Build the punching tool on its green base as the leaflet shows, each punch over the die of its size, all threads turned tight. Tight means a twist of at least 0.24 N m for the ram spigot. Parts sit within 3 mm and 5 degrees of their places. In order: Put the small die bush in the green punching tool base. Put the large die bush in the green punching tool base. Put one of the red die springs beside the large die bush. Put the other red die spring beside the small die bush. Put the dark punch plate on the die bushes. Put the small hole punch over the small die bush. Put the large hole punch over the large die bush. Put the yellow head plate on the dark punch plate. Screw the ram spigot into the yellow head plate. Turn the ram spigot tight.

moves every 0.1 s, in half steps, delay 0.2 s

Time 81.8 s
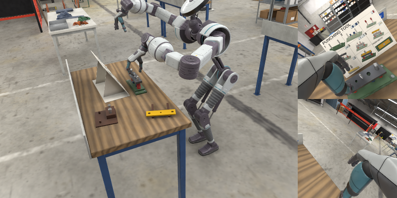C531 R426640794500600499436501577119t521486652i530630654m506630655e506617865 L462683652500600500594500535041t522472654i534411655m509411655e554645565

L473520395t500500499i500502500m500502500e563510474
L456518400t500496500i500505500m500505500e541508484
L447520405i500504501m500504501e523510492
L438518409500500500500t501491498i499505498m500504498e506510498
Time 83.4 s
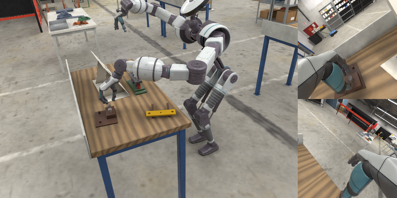C531 R426640794500600499436501577119t521486652i530630654m506630655e506617865 L418696581501600501594499535025t521465653i534420655m509419655e555651565

hold
hold
hold
hold
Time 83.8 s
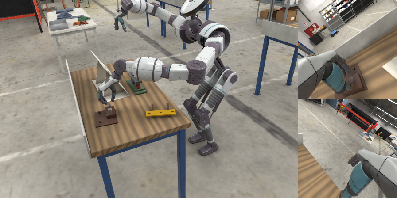C531 R426640794500600499436501577119t521486652i530630654m506630655e506617865 L418696581500600500594500535025t521465653i534420655m509419655e555652565

L500514500
L500530500499498502500
L500536500
L501532502
L500518500
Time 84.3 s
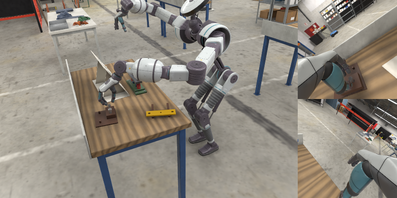C531 R426640794500600499436501577119t521486652i530630654m506630655e506617865 L418700581499600500593501536025t521465653i534420655m509419655e555654565

hold
hold
hold
Lt500499500i500503500m500502500
Lt500495500i500506500m500505500
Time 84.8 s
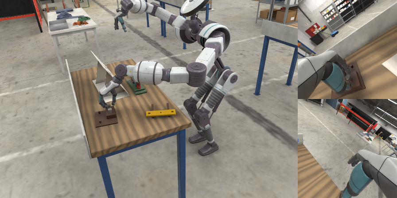C531 R426640794500600499436501577119t521486652i530630654m506630655e506617865 L418703581499600500593501536025t521465653i534420655m509419655e556655565

Lm500505500
Li500506500m500505500
Lt500496500i500506500m500505500
Li500506500m500505500
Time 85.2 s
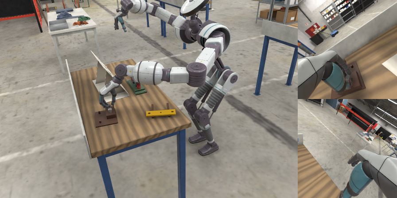C531 R426640794500600499436501577119t521486652i530630654m506630655e506617865 L418703581499600500593501536015t521460653i534426655m509424655e556655565

Lt500496500i500507499m500505499
Lt500501500i500501499m500506500
Lt500497499i499503499m500501499
Lt501492498i499504499m500502499
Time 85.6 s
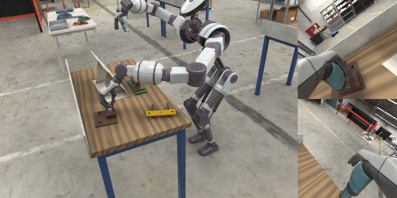C531 R426640794500600499436501577119t521486652i530630654m506630655e506617865 L418703581499600500593501536009t521460654i534431655m509429655e556655565

Lt501489497i499505498
Lt501491498
L500498500t501491497i499506498m500504498
L498484501t501491498
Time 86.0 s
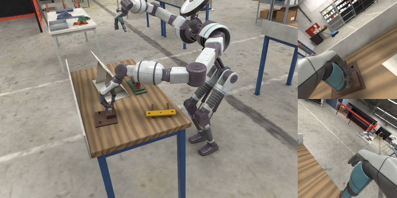C531 R426640794500600499436501577119t521486652i530630654m506630655e506617865 L418703581499600500593501536008t521458653i534431655m509429655e556655565

L498468501
L501456502
L504452507e501476498
L518454526e509472493
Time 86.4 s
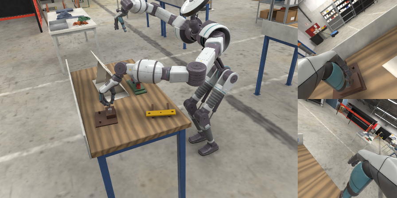C531 R426640794500600499436501577119t521486652i530630654m506630655e506617865 L418698581499600500593501536008t521458653i534431655m509429654e555653565

L533460551
L546464570
L551468579t502490497
L552472583t502488497i498506498m499504498
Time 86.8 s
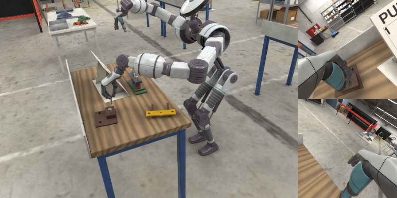C531 R426640794500600499436501577119t521486652i530630654m506630655e506617865 L426688593499600499593502536008t521458653i534431655m509429654e558649563

L555474585t502487496i498507498m499505498e511484495
L553474587501502498500e509482495
L551474588e500484500
L549476588e489488505
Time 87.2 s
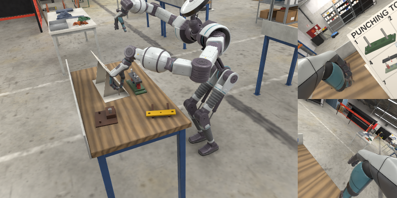C531 R426640794500600499436501577119t521486652i530630654m506630655e506617865 L436683609498600499593502536007t521457653i534431655m508429654e561646561

L548474591e485488506
L545476594e476486511
L538474593501500498500e469480515
L534474594
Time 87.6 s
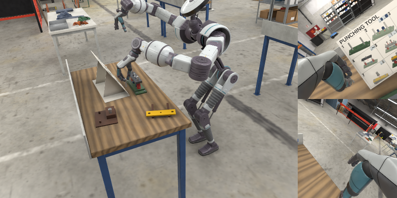C531 R426640794500600499436501577119t521486652i530630654m506630655e506617865 L447678628499600499594502535007t521457653i534431655m508429654e559644562

L531472597
L524474595
L518478586e446480531
L510484568e454482529
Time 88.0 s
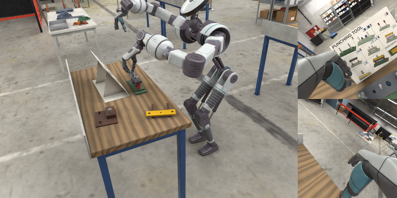C531 R426640794500600499436501577119t521486652i530630654m506630655e506617865 L454672648499600500593501536007t521457653i534431655m508429654e550640567

L506488544e469486521
L504494522
Lt502493498i498506498m500503499
hold
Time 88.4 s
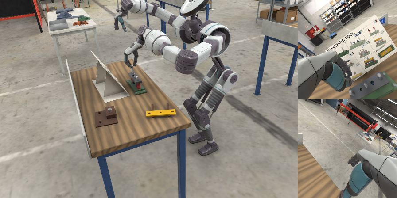C531 R426640794500600499436501577119t521486652i530630654m506630655e506617865 L456670659500600500593500536007t521457653i534431655m508429654e543637572

Lt502492498
hold
hold
hold
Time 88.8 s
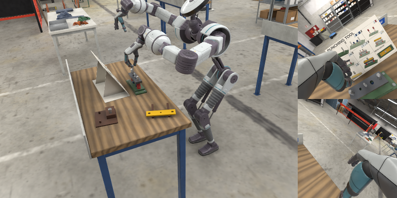C531 R426640794500600499436501577119t521486652i530630654m506630655e506617865 L456670659500600500594500535008t521458653i534431655m508429654e543637572

L500500500
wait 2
L512514507
L522530513
L522542511
L512544507
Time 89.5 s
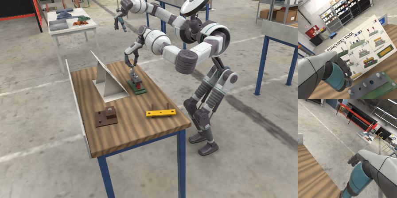C531 R426640794500600499436501577119t521486652i530630654m506630655e506617865 L458672660500600500594500535008t521458653i534431655m508429654e543639572

L505538503
L502532499
L500520500e502504499
L500512500
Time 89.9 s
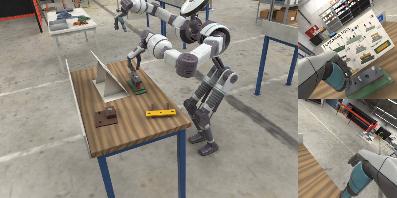C531 R426640794500600499436501577119t521486652i530630654m506630655e506617865 L460680661500600500594500535008t521458653i534431655m508429654e544644571

L501508502
L501508502
L500506500
L500506500
